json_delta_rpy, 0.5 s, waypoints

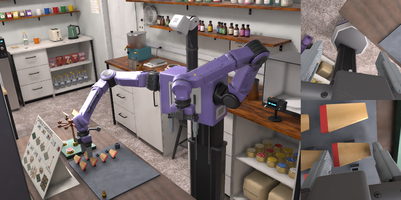R 466 -459 56, 0 0 -100, -27 -96 0, 72. L 424 183 357, 0 0 -100, 25 -97 0, 94. Base. Camera 1396 832 987, -71 -60 -38, -62 78 -7

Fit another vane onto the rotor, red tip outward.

{"right": {"position": {"x": 0.2, "y": -0.1, "z": -7.4}, "rotation": {"roll": 0.0, "pitch": -0.2, "yaw": 0.0}}, "left": {"position": {"x": -0.4, "y": -0.2, "z": 0.2}}}
